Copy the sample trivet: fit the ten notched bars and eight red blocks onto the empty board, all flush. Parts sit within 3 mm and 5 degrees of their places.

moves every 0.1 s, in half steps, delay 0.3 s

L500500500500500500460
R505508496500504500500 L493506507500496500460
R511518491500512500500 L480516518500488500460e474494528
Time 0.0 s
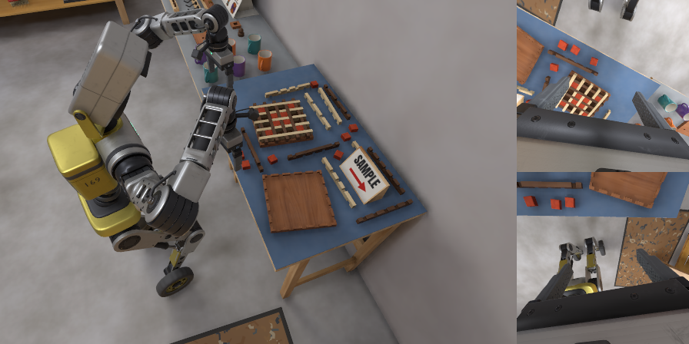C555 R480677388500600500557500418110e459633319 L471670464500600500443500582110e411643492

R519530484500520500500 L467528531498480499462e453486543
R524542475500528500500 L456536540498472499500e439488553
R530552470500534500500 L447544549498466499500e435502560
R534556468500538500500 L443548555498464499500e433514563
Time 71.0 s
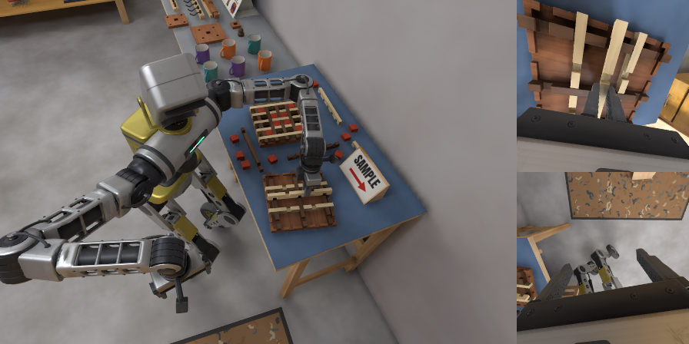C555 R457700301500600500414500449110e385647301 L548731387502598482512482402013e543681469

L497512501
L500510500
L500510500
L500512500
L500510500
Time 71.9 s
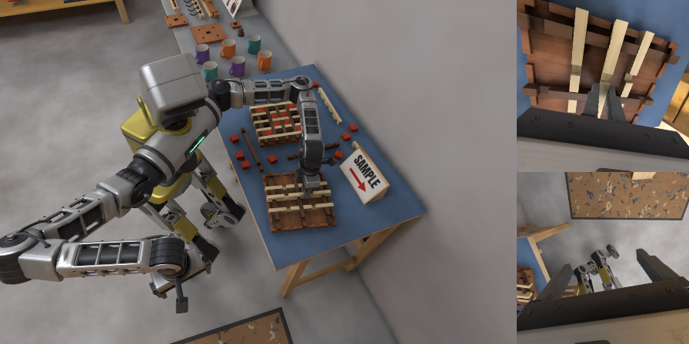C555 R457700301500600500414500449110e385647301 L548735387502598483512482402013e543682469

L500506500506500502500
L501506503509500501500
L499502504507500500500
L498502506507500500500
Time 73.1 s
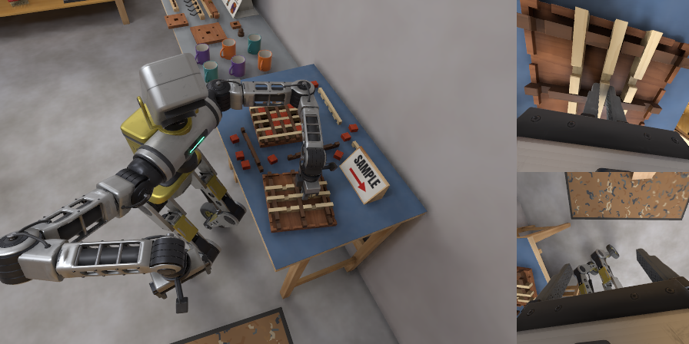C555 R457700301500600500414500449110e385647301 L548738388501600496512496401013e544682462

hold
hold
L500500500500500500500
hold
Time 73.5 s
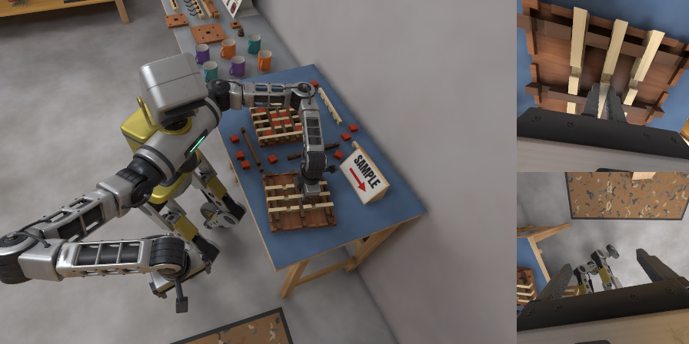C555 R457700301500600500414500449110e385647301 L548738388500600500512500401013e544682460

hold
hold
L500500500500500500519
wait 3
L500494500
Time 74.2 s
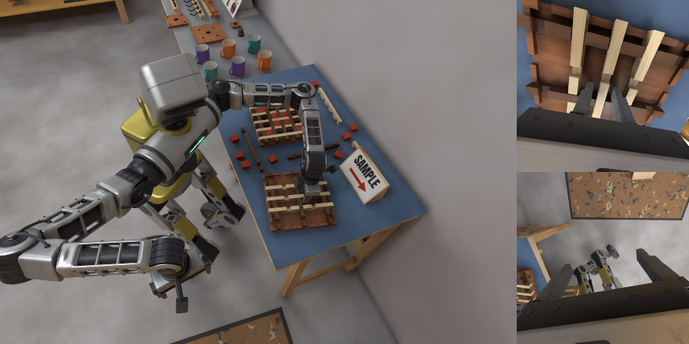C555 R457700301500600500414500449110e385647301 L548738388500600500512500401032e544682460

L500476500498500499500
L501456506
L505436518500498500500
L507430536499496502500
L512440564500492500500
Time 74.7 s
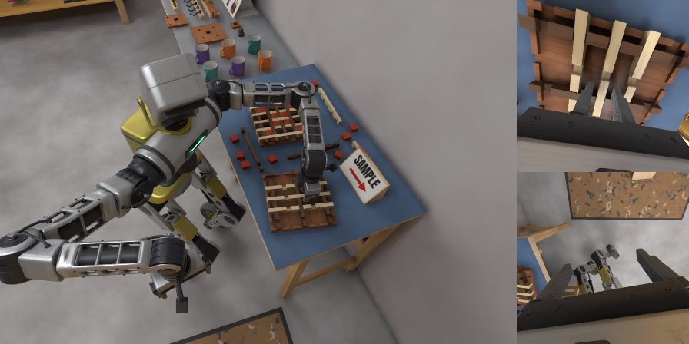C555 R457700301500600500414500449110e385647301 L548735388500600500512499401032e544681460

L518464587502490501500
L520492598502490501500
L520512601500488500500
L518526602500488500500
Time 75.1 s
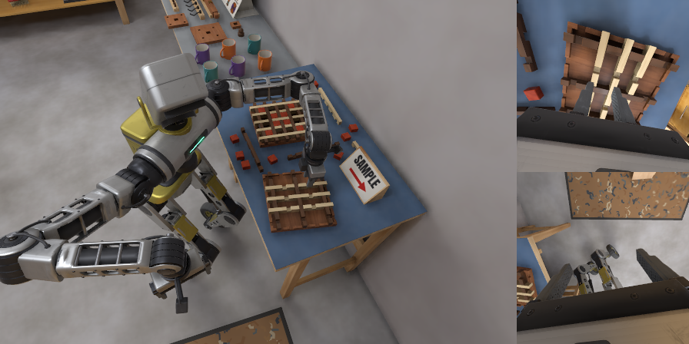C555 R457700301500600500414500449110e385647301 L550722398501600499516499401032e543676468

L519532600502488501500
L519534596502490501500
L518532587502490501500
L515528578502492501500
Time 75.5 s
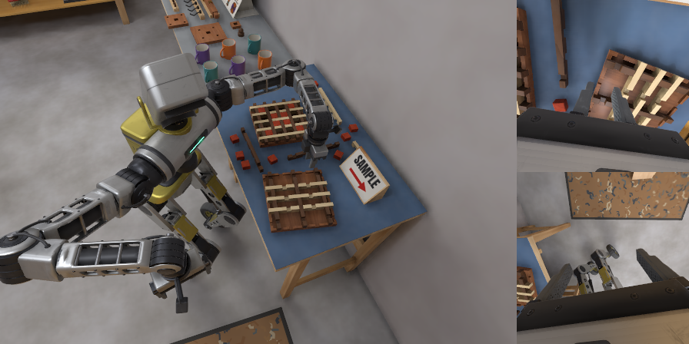C555 R457700301500600500414500449110e385647301 L554725420500600499524499403032e538677487

L512522564500492500500
L508518549500494500500
L506512533
hold
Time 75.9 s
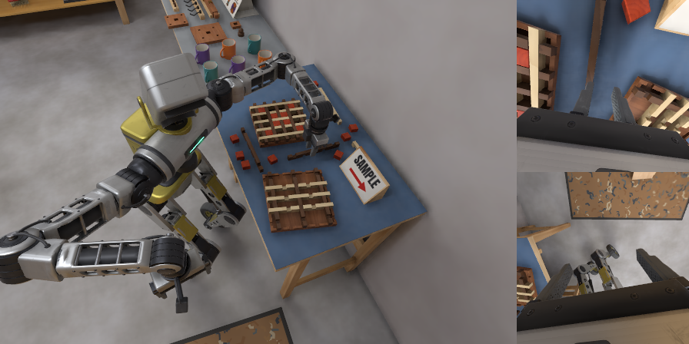C555 R457700301500600500414500449110e385647301 L558732438499600500531500405032e529680502

L502502504
L500500500
hold
L500506500501498498500
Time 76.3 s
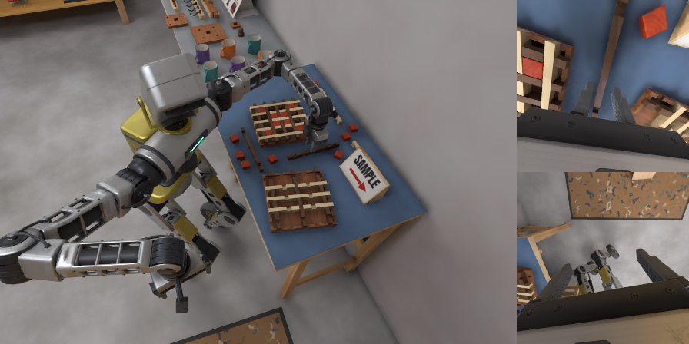C555 R457700301500600500414500449110e385647301 L559734443500600500533500406032e525681507

L498524499
L498540499
L500540500
L500530500
L500516500
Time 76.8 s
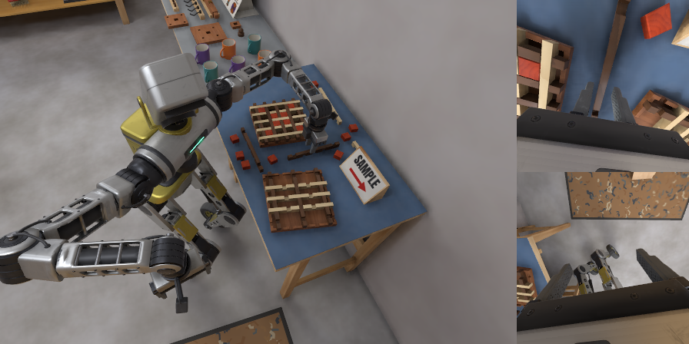C555 R457700301500600500414500449110e385647301 L559738443500600500534500406032e525682507

hold
hold
L500500500500500500468
hold
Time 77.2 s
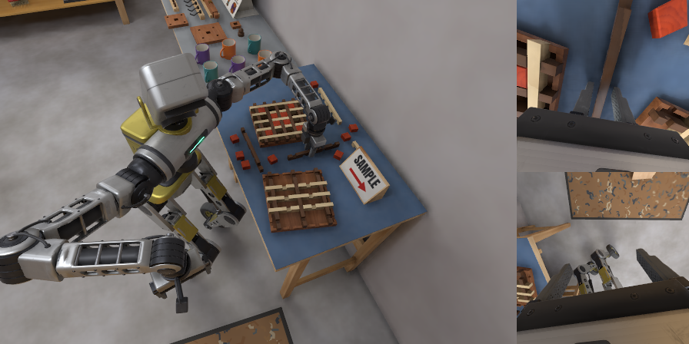C555 R457700301500600500414500449110e385647301 L559742443500600500534500406032e525683507

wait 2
L498498499
L498482499
L499462497500502500500e503486499
L500440490500512500500e509482494
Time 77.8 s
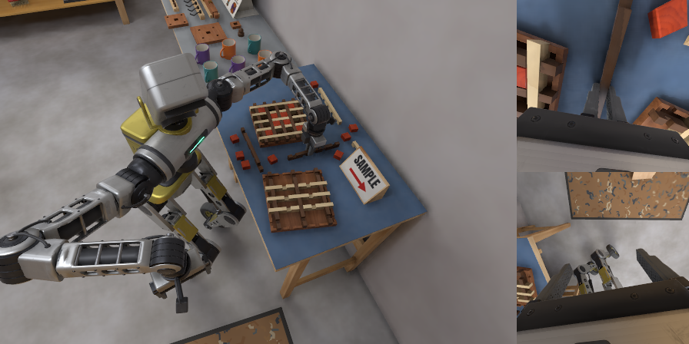C555 R457700301500600500414500449110e385647301 L559742443500600500534500406013e525683507

L496428481502522501500e514480480
L496434473504530501500
L497450466504534501500
L496466463504536501500
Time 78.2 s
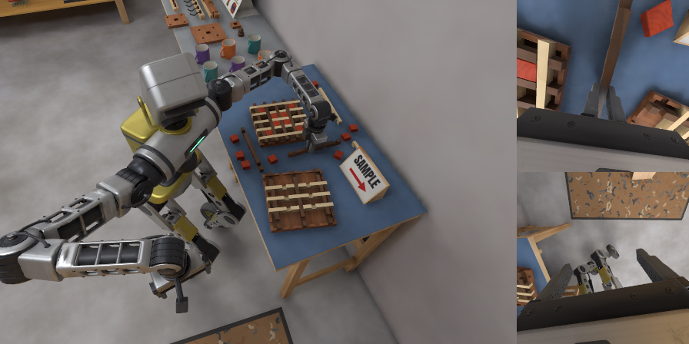C555 R457700301500600500414500449110e385647301 L559735442500600500530500405013e526681506

L496476463504538501500
L495486465503538499500
L495490465503538499500
L498494464503538499500
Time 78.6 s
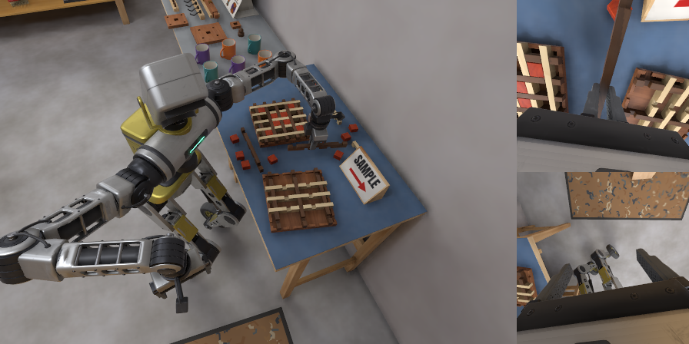C555 R457700301500600500414500449110e385647301 L558723435500600504503504400013e532677498

L498496464503538499500
L496500463503538499500
L496502463504538498500
L496506463504538498500
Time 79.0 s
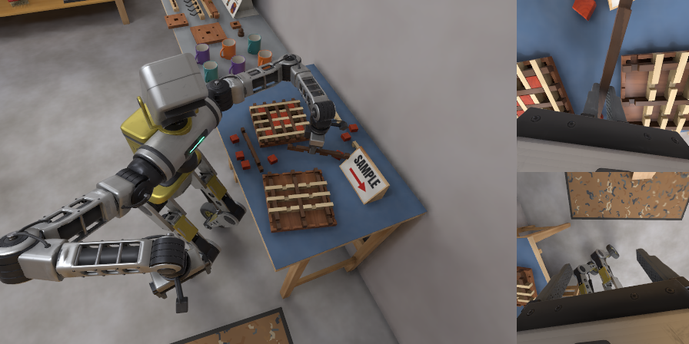C555 R457700301500600500414500449110e385647301 L557721428502600505478506403013e535677493

L497506466504538498500
L498506464501538498500
L496508463501538498500e510496471
L496508463502538497500e510492468
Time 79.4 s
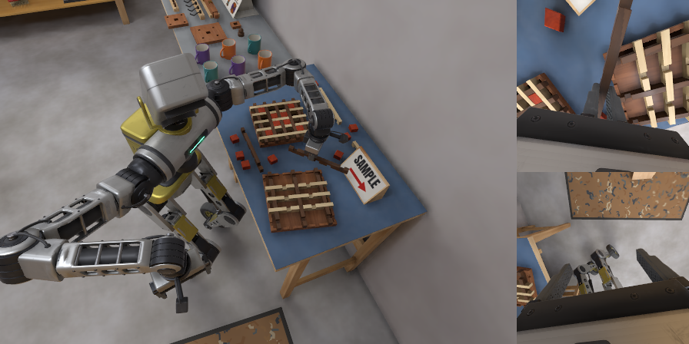C555 R457700301500600500414500449110e385647301 L556722420504600508452509413013e538676486

L496508463502538497500
L496508463502538497500
L498510464502538497500
L499510463502538497500
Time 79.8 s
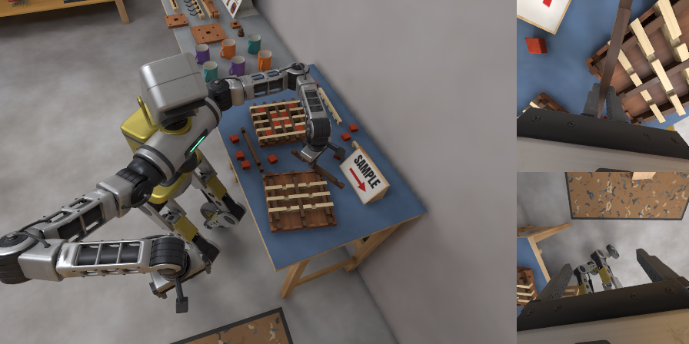C555 R457700301500600500414500449110e385647301 L555723413508599508429511430013e540676480

L497510462502538497500
L496512463501536496500
L497514466499534497500
L497514469499532497500
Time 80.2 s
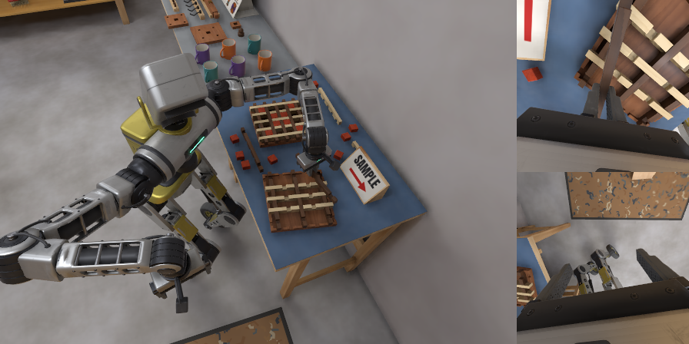C555 R457700301500600500414500449110e385647301 L555725405512599507413514453013e542676473

L496516473501528498500
L499516480501520498500
L500518486498514499500
L498512492498508499500
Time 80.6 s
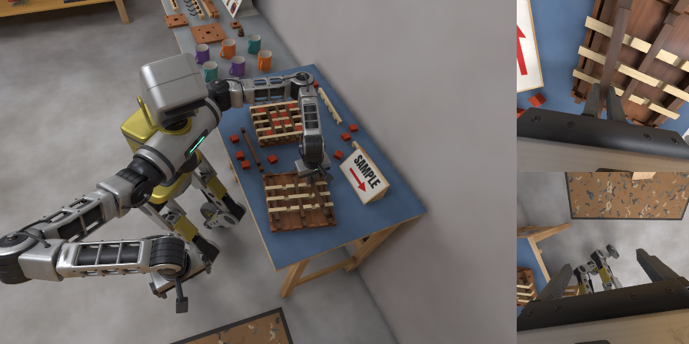C555 R457700301500600500414500449110e385647301 L554728397516599504404516477013e543677467

hold
hold
L500500500
hold
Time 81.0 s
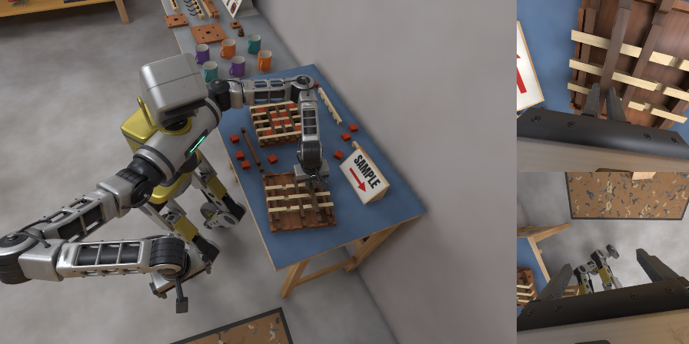C555 R457700301500600500414500449110e385647301 L554732394517598502402517488013e543679465

L502504501
L501508503
L501512503
L499512502
L500512500
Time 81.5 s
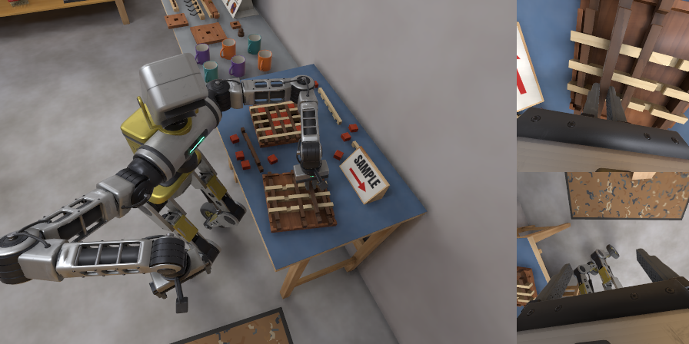C555 R457700301500600500414500449110e385647301 L554732394517598502402517488013e543679465

L500510500
L500510500
L498508499
L498506499
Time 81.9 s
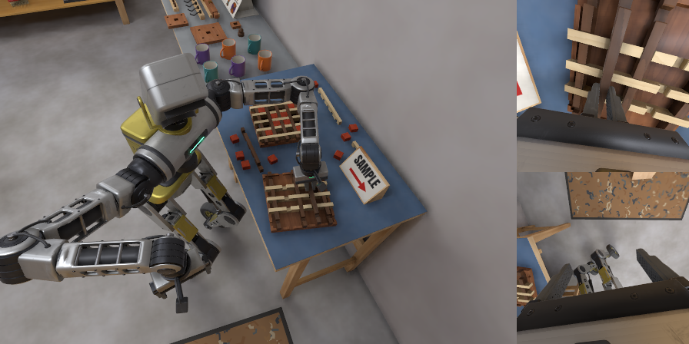C555 R457700301500600500414500449110e385647301 L554735394517598502402517488013e543680466

L497504501
L497506501501500503500
L500506500501500506500
L498504499500500507500
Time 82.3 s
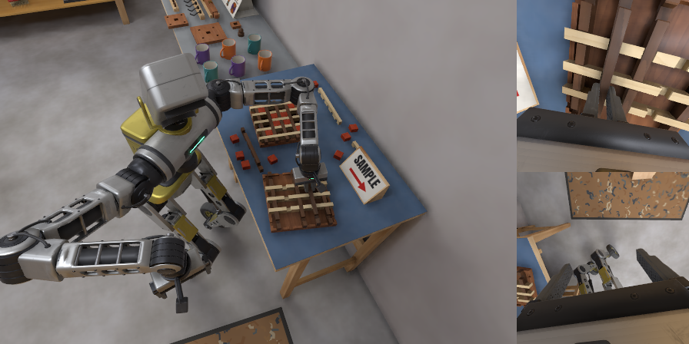C555 R457700301500600500414500449110e385647301 L553736394517598502402517488013e543681466

L496502499500500507500
L494502501500500507500
L494502501500500510500
L496504499499500512500
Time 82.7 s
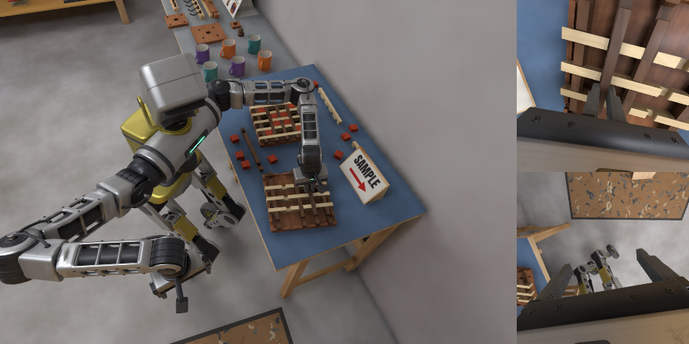C555 R457700301500600500414500449110e385647301 L553737394514599502402514488013e543681466

L497506501499500512500
L497508501499500512500
L500506500499500512500
L500506500499500509500
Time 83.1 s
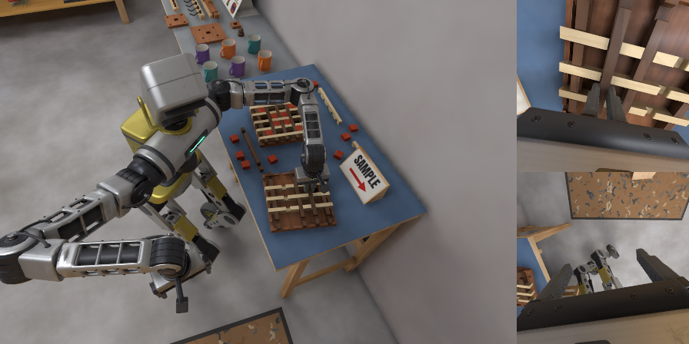C555 R458700301500600500414500449110e385647301 L553737394507600501401507488013e543682466

L500506500
hold
hold
L500500500
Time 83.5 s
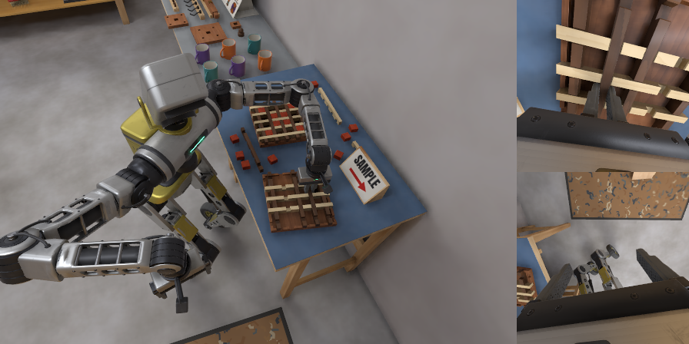C555 R457700301500600500414500449110e385647301 L553739394501600500401501488013e543683466

hold
hold
hold
L500500500500500500519
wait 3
L500496500
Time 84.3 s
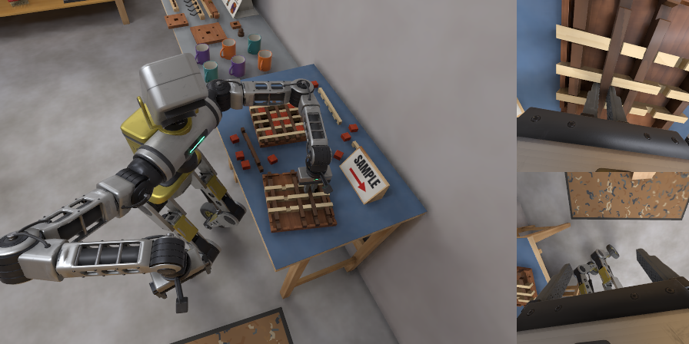C555 R457700301500600500414500449110e385647301 L553739394501600500401501488027e543683466

L499482502
L495464504
L484446513500498500500
L468442522
L456454533500496500500
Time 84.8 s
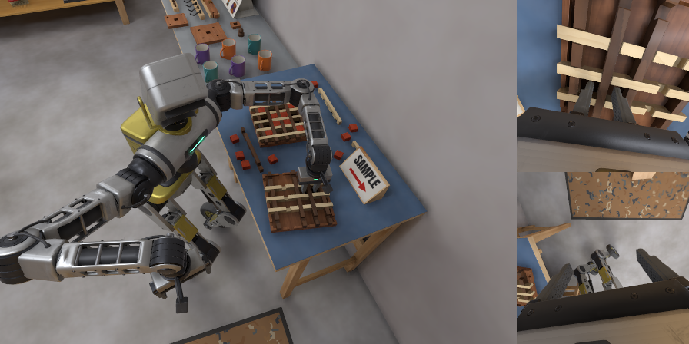C555 R457700301500600500414500449110e385647301 L553737394501600500401501488032e543683466

L448478537502496501500
L457504531501496503500
L472522520
L488518511
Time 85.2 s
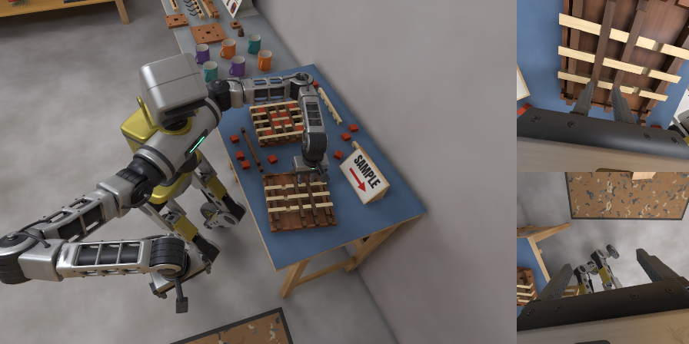C555 R457700301500600500414500449110e385647301 L547727399501600500401501486032e543678471

hold
hold
hold
B495500504
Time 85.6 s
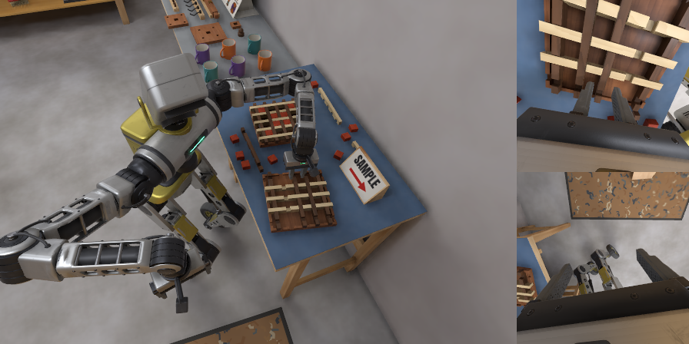C555 R457700301500600500414500449110e385647301 L540729404500600500401500485032e542680476

B482500516
L497500501 B466499530
L495498504 B453498541
R499498502 B448498544
B452498542
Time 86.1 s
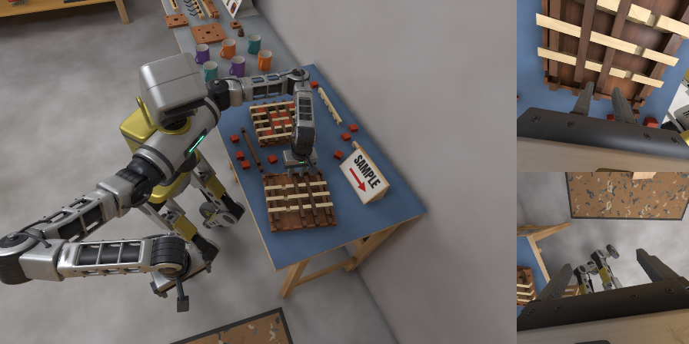C555 R458700303500600501415500448110e385647301 L539729407499600500401499483032e538680479

B463499533
B479500519
R501502498 L504502498
hold
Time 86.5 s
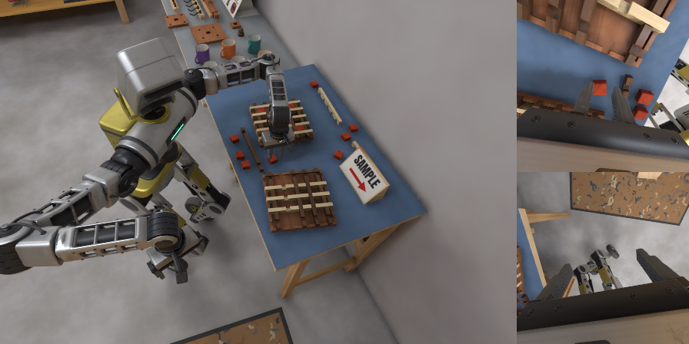C555 R452700316500600500422500438110e381647306 L519728429500600500404500471032e511680501

hold
hold
hold
hold
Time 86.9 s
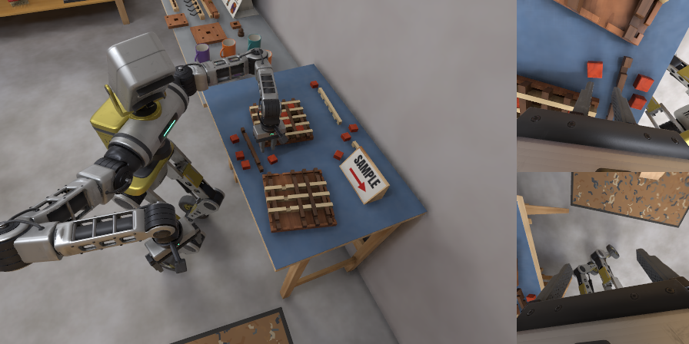C555 R451700320500600500424500435110e380647307 L515729435500600500405500468032e503680506

L483506508
L464512517500498500500
L453518523500496500500
L447520524500496500500
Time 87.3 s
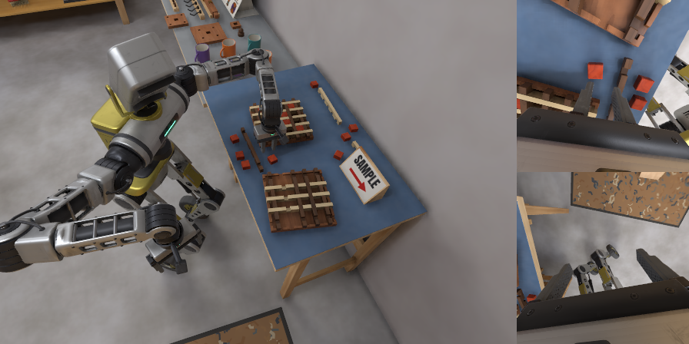C555 R451700320500600500424500435110e380647306 L515729435500600500405500468032e504680506

L453518523500496500500
L464514517
L480508508
L493502503
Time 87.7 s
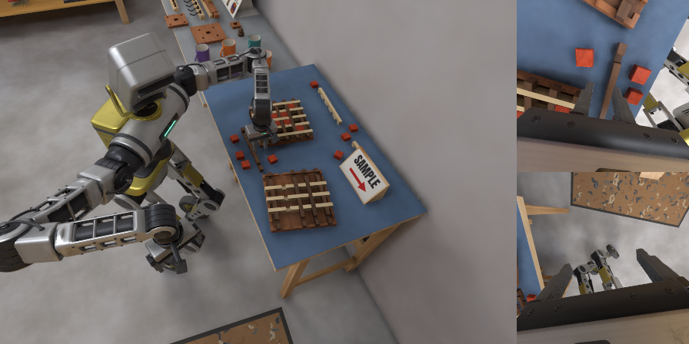C555 R451700320500600500424500435110e380647307 L504732440500600500406500466032e500682512

hold
hold
hold
hold
